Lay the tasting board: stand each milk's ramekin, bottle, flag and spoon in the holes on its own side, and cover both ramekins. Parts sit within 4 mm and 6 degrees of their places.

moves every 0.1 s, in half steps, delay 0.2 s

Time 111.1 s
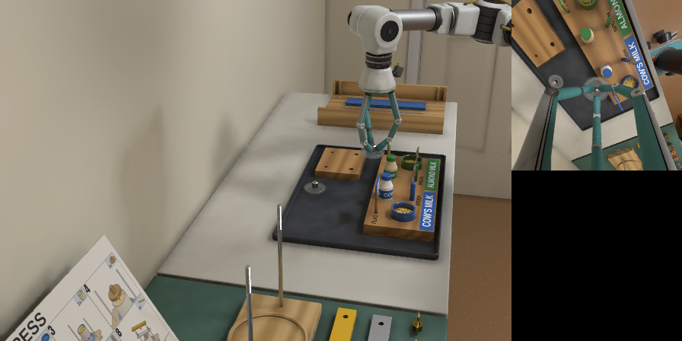C526 R566670618499600501524501403010t500489699i509505699m489507699e641607664

R554504405e487502495
R545520421e487508495
R535540438e490518498
R523570460e498530502
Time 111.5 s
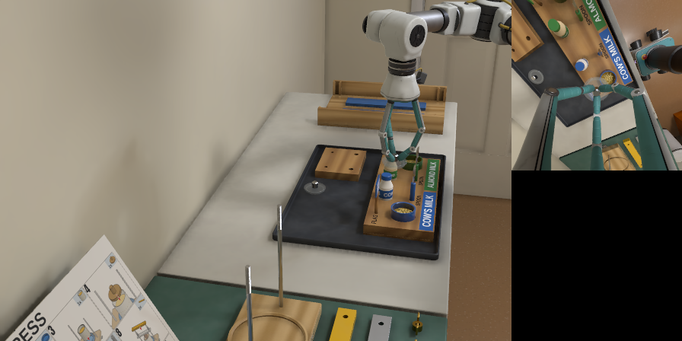C526 R575670602500600501524501403010t500489699i509505699m489507699e639605663

R513592476
R509596487
R506584493498500500500
R503558496
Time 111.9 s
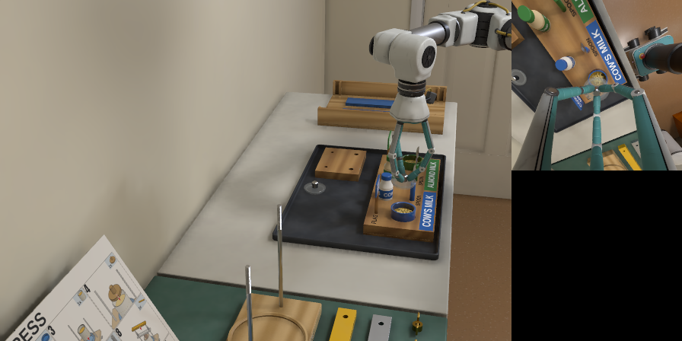C526 R579681596500600500524500403010t500489699i509505699m489507699e637609662

R502534498
R500514498
hold
hold
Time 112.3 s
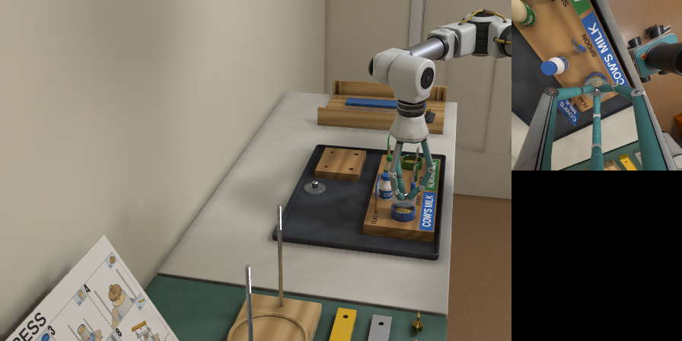C526 R579691595500600500524500403010t500489699i509505699m489507699e637614662

hold
R501498496
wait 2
R502500498
R502504498
R502508498500500502500
R502508498498500502500
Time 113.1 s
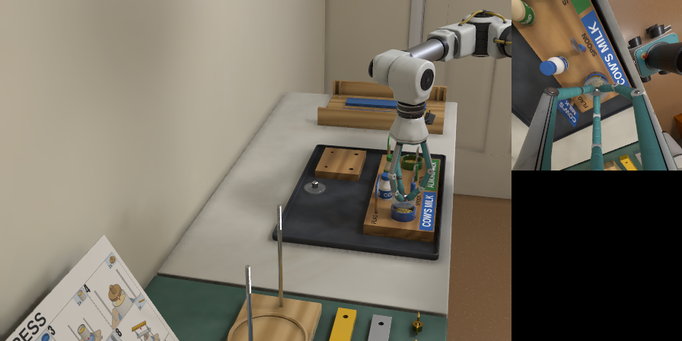C526 R579692595500600500524500403010t500489699i509505699m489507699e637615662

R502508498t500511496i483491492m518490492
R502508498
R502510498
R502510498
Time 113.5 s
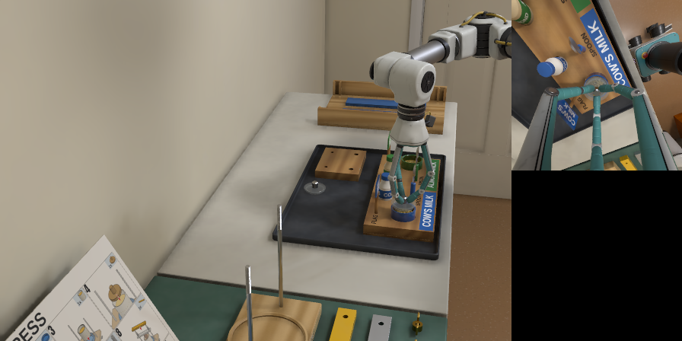C526 R579694596500600499524499403010t500488699i509506699m489507699e638615663

R500508498
R500506498
Rt500506499i491495497m509495497
R501502496t500501500i500500501m500500501
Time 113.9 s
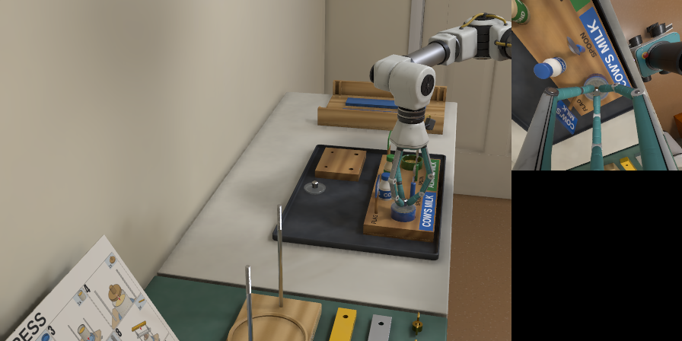C526 R579695596500600498524499403010t500488699i509505699m489506699e638616663

Rt500499500i501500500m499500500
Rt500498499i501501499m499501499
Rt500498499i501501499m499501499
Rt500497500i502501500m498501500
Rt500494500i507504500m494503500
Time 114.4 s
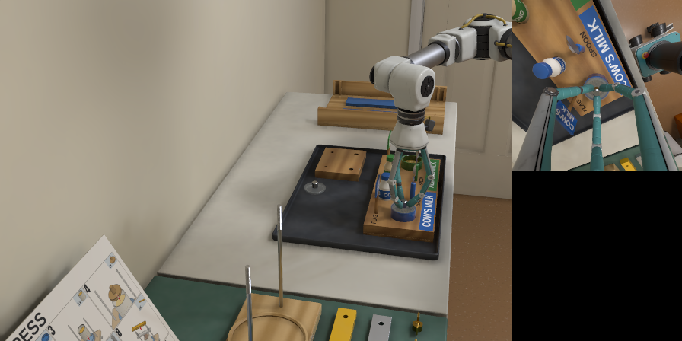C526 R579696595499600498524499403015t500486699i511507699m487508699e638617663

R502498498t500494501m495503501
hold
Ri502501501
hold
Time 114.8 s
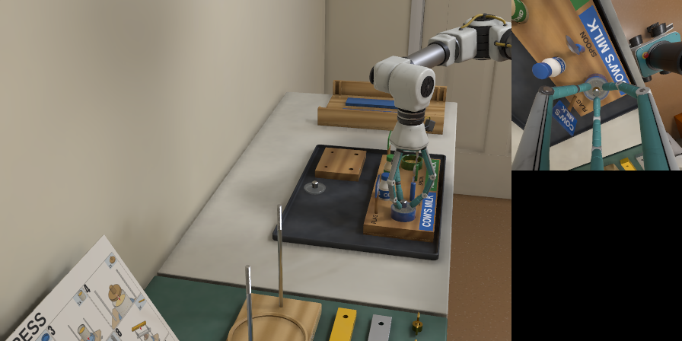C526 R579696596500600498524499403028t500480699i517510699m482510699e638617663

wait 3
R500500498
hold
hold
R500462498
R498424502t500497500i502501500m498501500
R485390513e507452504
R468382528t500498500e505450503
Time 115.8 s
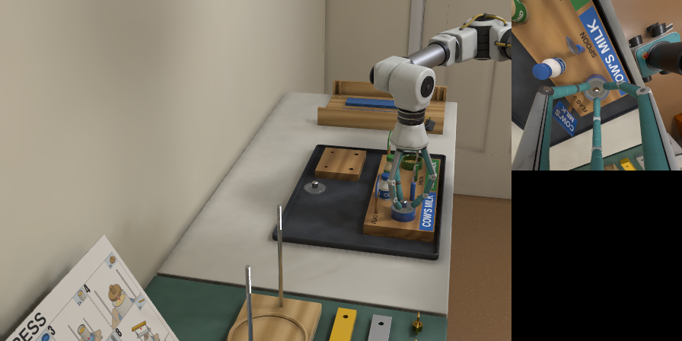C526 R580695596500600498524499403029t500479699i518511700m482511700e638617663

R444398554e502458500
R423422576e496468497
R410450592
R402470598502500500500
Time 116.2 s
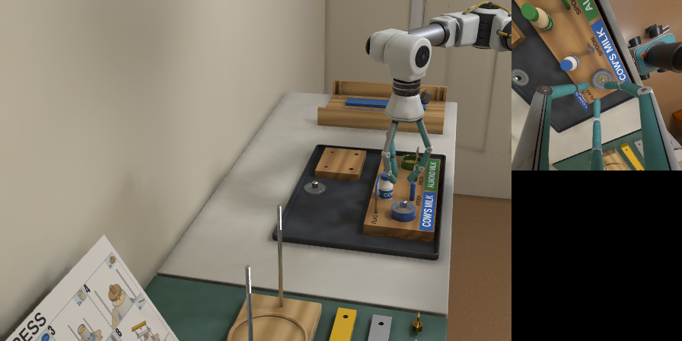C526 R575678600499600498524499403034t500476699i520512700m480512700e639609663

R399486602
R399496604
R399506604
R401518602504500501500
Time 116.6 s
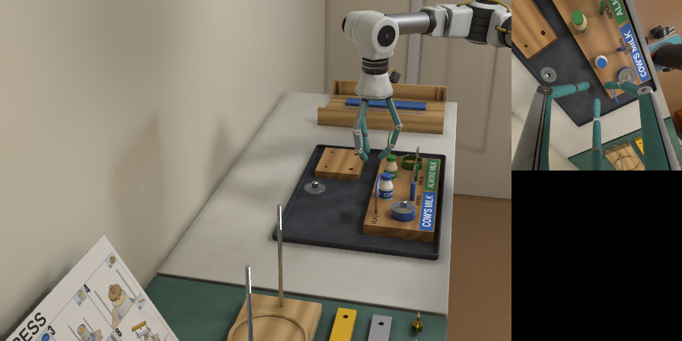C526 R560672615500600498524498403034t500476699i520512700m480512700e636606662

R404536599
R410556592
R425582576
R443602560
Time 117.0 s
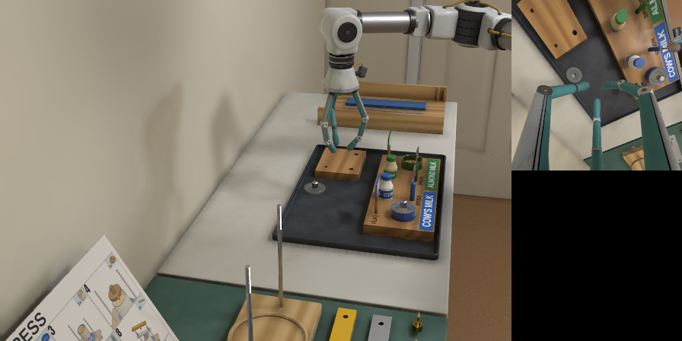C526 R543675632501600499524499403034t500476699i520512700m480512700e628608658

R464604537
R479590520
R493562507
R500534500
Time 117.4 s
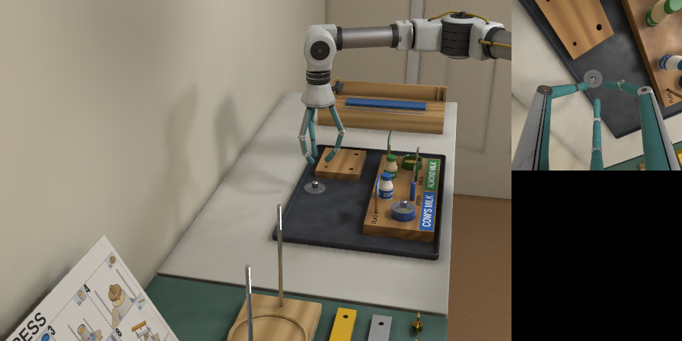C526 R532689643501600499524499403034t500476699i520512700m480512700e621614653

R500514498
R502504498502500500500
hold
hold
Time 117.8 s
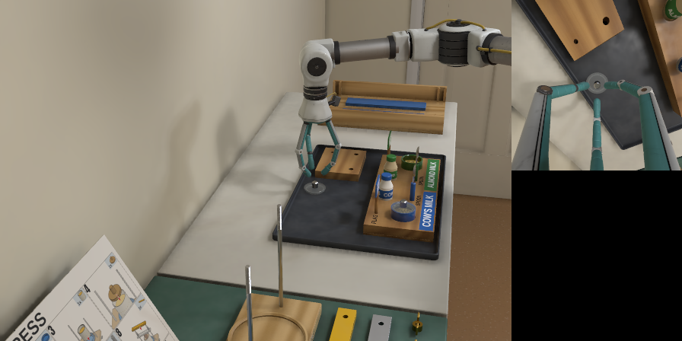C526 R531698645500600500524500403034t500476699i520512700m480512700e620618653

R501496496
hold
hold
R501516496
R501536496t500503500i497498500m503498500
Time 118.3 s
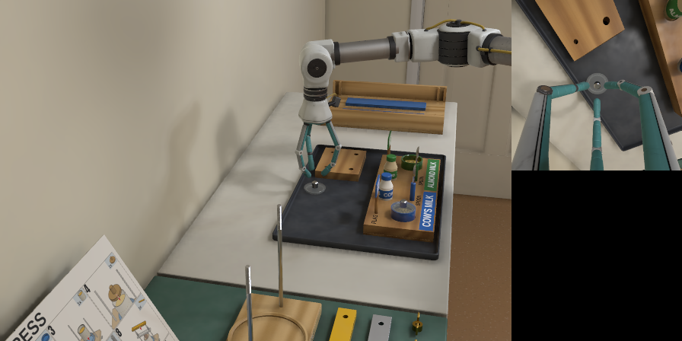C526 R531698645500600500524500403034t500476699i520512700m480512700e620618652

R501550496t500502500i497498499m503498499
R501546496t500506498i491495497m508495497
R501530496t500501500i499499500m500499500
Rt500504499i496497499m504497499
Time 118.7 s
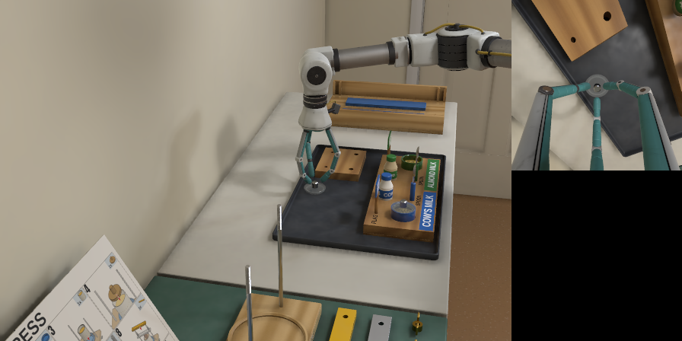C526 R530704645500600500524500403028t500479699i518510699m483510699e619620652

Rt500499502i503501502m498501502
Rt500501500i498499500m502499500
Rt500505499i493496498m507497498
R503498496t500504500i496498500m503498500
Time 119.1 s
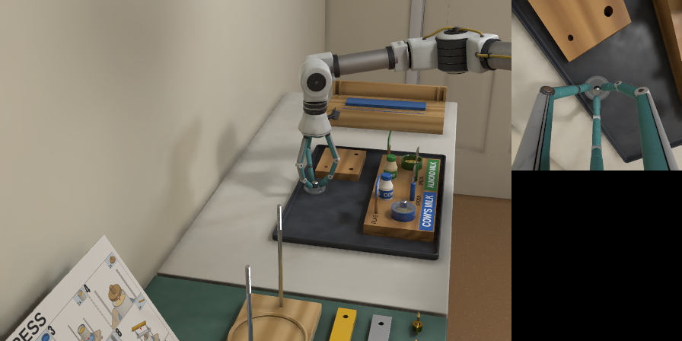C526 R530707644500600500524500403023t500481699i515508699m485508699e619622652

Rt500503501i497499501m502499501
Rt500499501i501501501m499501501
R500498498t500503498i495497498m505497498
Rt500504498i494496497m507496497
Rt500507498i491495497m509495497
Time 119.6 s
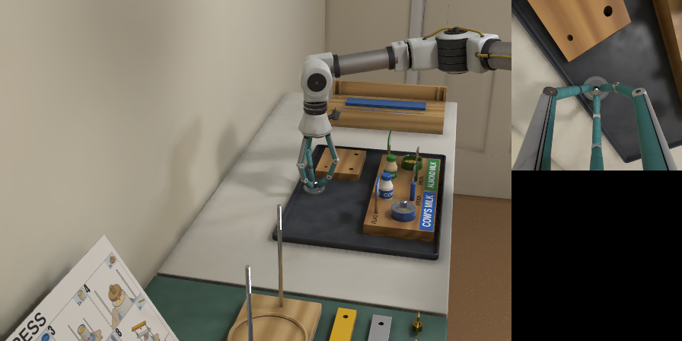C526 R531707644500600500524500403015t500485700i511507699m488507699e619622652

Ri492496498
Rm507496498
hold
Ri493495497
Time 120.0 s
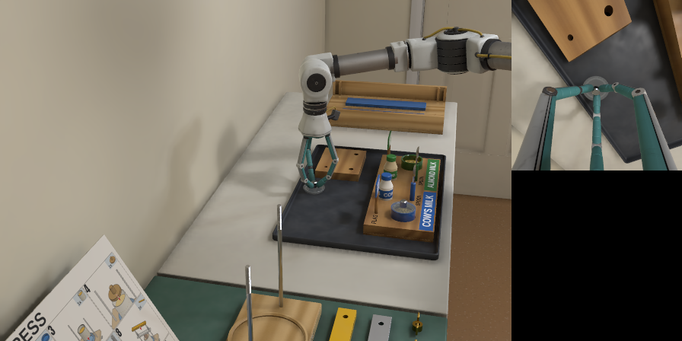C526 R530707644500600500524500403012t500486699i510506699m490506698e619622652

hold
R503482496t500510497i488492495m512493495
R503456496t500513496i485491494m516491494
R506422499i484490493
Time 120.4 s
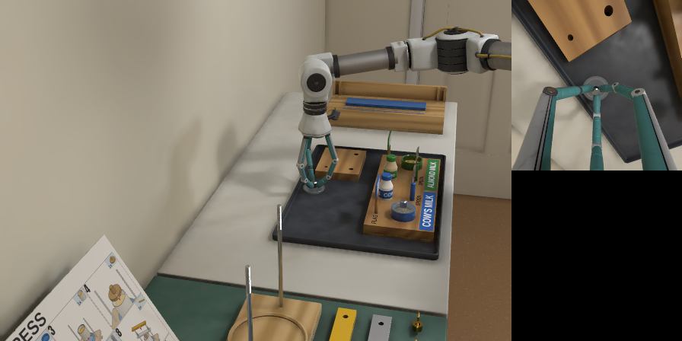C526 R530707644500600500524500403012t500486699i509506699m490506699e619622652

R512392500m515490494e512448513
R524374503
R536364505
R551368509
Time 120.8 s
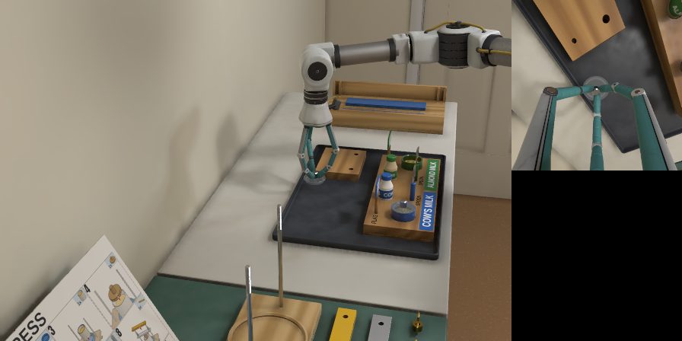C526 R531698645500600500524500403010t500487699i509506699m491506699e620617653

R570380516
R592400521
R611424527
R627448530
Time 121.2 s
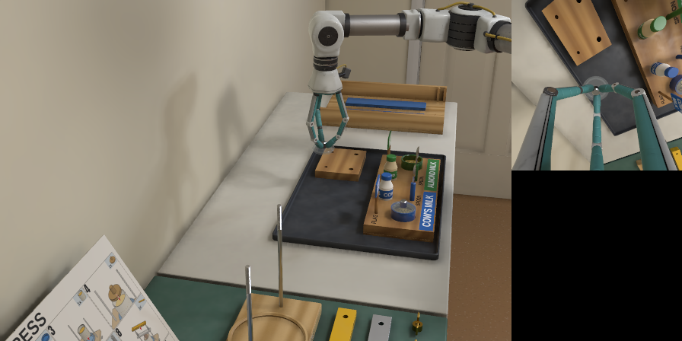C526 R538677646500600501524501403010t500487699i509506699m491506699e627608657

R634472532
R636486532
R638496532
R636502532
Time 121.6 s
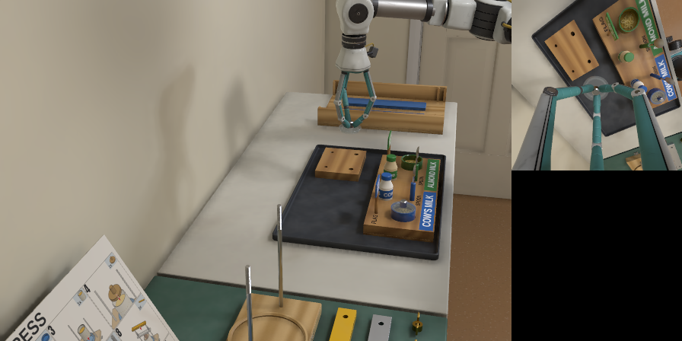C526 R557667652499600501524501403010t500487699i509506699m491506699e645605665

R633508529
R623514527
R609520524
R590526520
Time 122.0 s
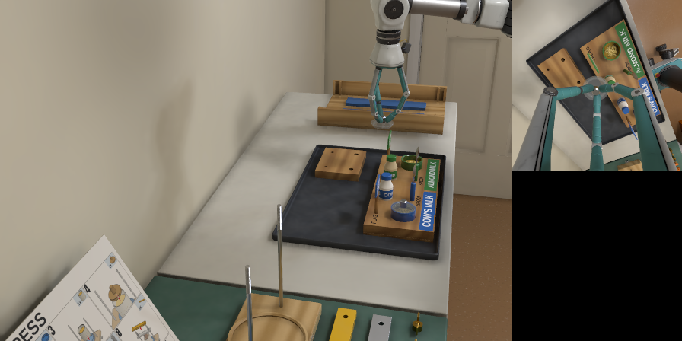C526 R579667658499600501524501403010t500487699i509506699m491506699e667607669

R571534514
R551552510
R532580504
R516596501
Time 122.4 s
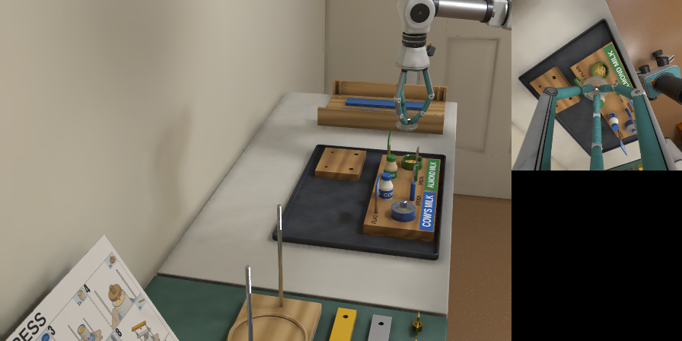C526 R595672662500600500524500403010t500487699i509506699m491506699e683609669

R506594499
R502572498
R500544498500500500500
R501522496
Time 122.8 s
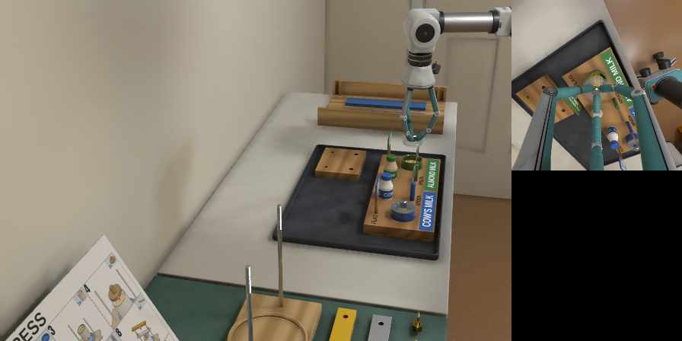C526 R598686663500600500524500403010t500487699i509506699m491506699e687612669

hold
hold
hold
hold
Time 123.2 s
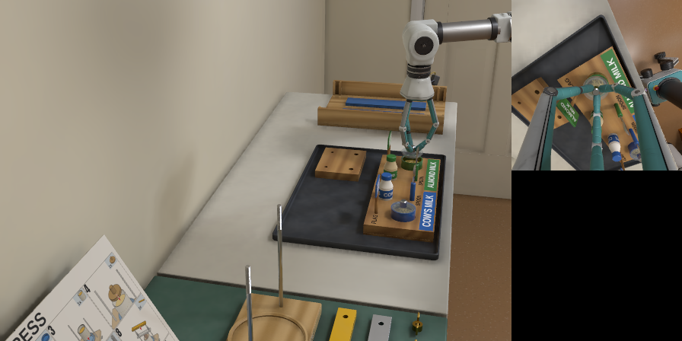C526 R599692663500600500524500403010t500487699i509506699m491506699e687613669

hold
R501500496
R501502496500500502500
R501506494
R503508495i485489493m515489493
R503508495500500502500
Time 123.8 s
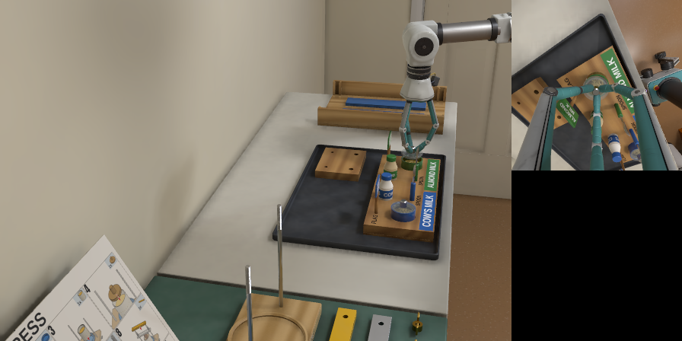C526 R598692663500600500524500403010t500487699i509506699m491506699e687613669

R503508496
R501508496
R501508496
R500508498
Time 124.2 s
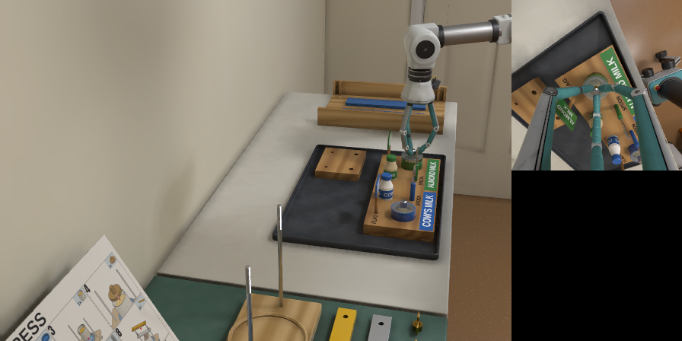C526 R599694662499600500524500403010t500486699i509505699m491505699e688613669

R500506498
Rt500506498i492495497m508495497
R501502496t500501500i500500501m500500501
Rt500499500i501500500m499500500
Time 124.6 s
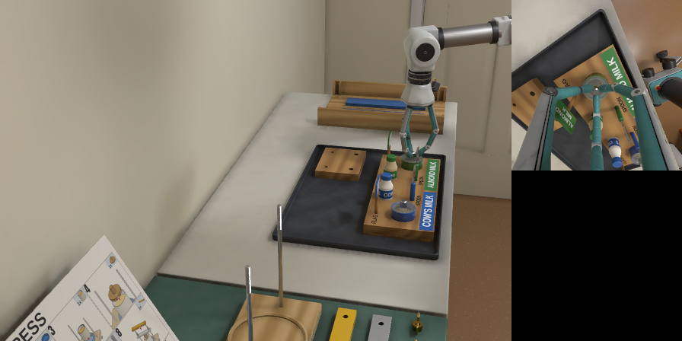C526 R599696662499600500524500403010t500486699i509505699m491505699e688613669

Rt500498500i501501500m499501500
Ri502501499m498501499
Rt500497500i502501500m498501500
Rt500494500i507504500m494503500
hold
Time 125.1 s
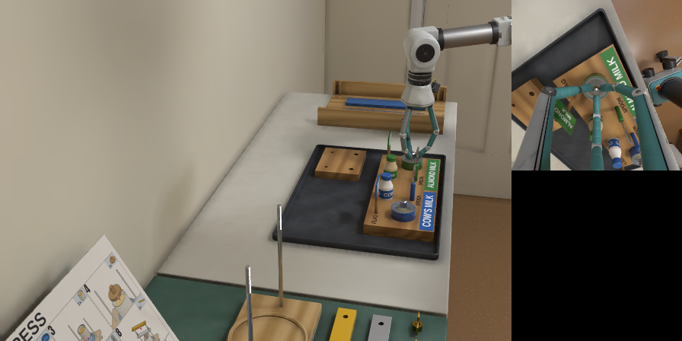C526 R599696662499600500524500403015t500484699i511506699m489507699e688614669

Rt500497500i506503500m495503500
Ri504502501
hold
Rm499500501
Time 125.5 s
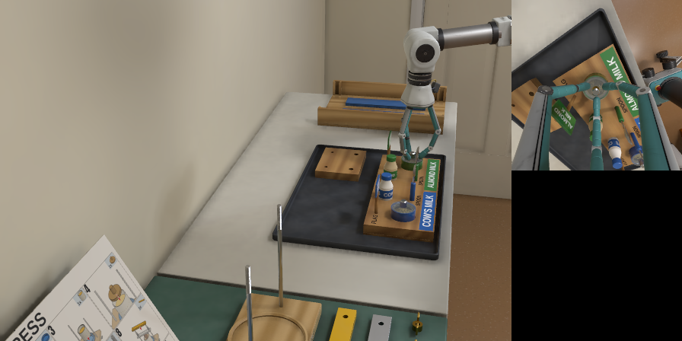C526 R599696662499600500524500403028t500478699i517510699m483510699e688614669

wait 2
R500468498
R500438498
R500406498i499500500
R503390496e504478501
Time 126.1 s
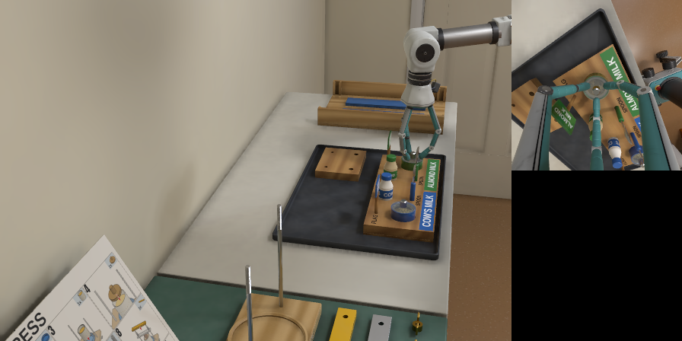C526 R599696662499600500524500403031t500478699i519511700m481510700e688613669

R503380496e500476500
R503380496
R501392496
R501410496
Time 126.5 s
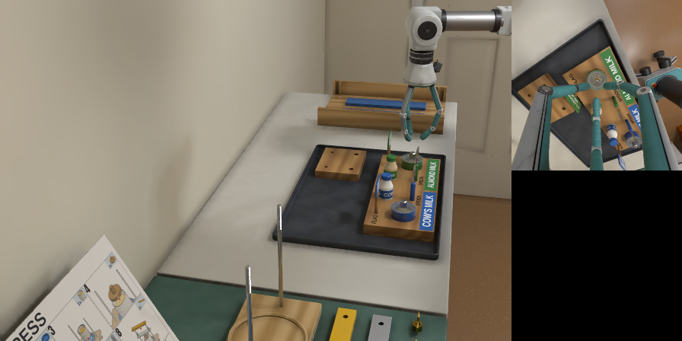C526 R598680662499600500524500403031t500478699i519511700m481510700e688610669

R501440496
hold
hold
hold
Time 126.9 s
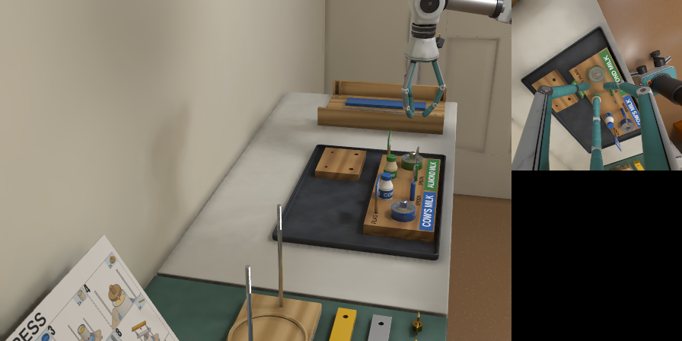C526 R599665662499600500524500403031t500478699i519511700m481510700e687608669

hold
hold
hold
hold
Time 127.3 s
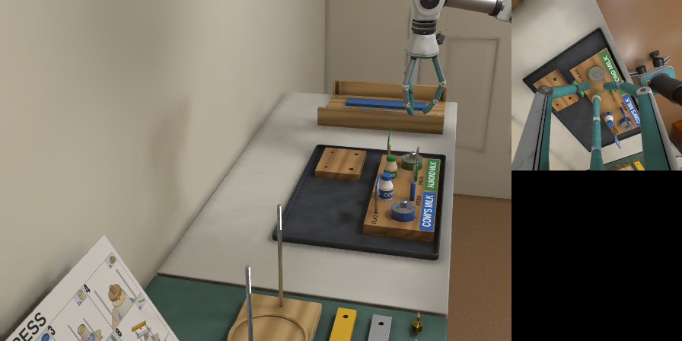C526 R599663662499600500524500403031t500478699i519511700m481510700e686608669

hold
hold
hold
hold
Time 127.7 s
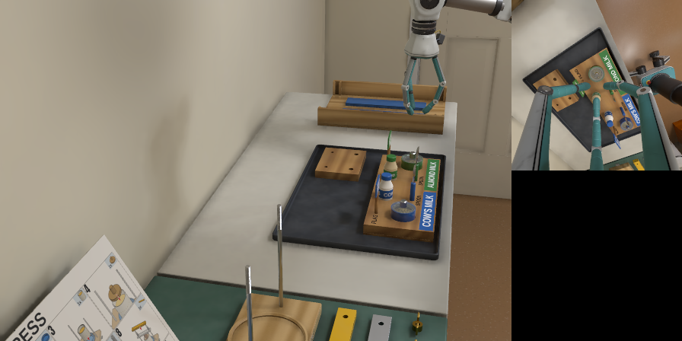C526 R599663662499600500524500403031t500478699i519511700m481510700e686608669

hold
hold
hold
hold
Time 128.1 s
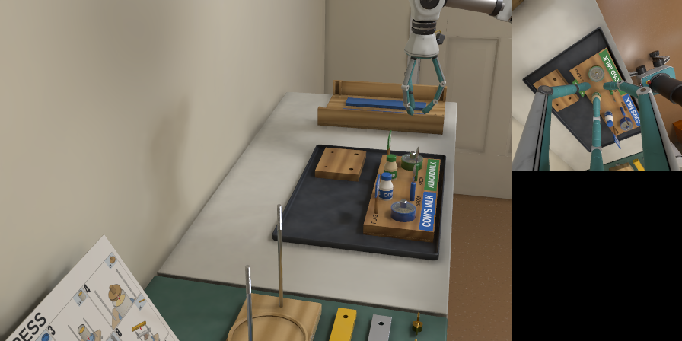C526 R599663662499600500524500403031t500478699i519511700m481510700e686608669

done
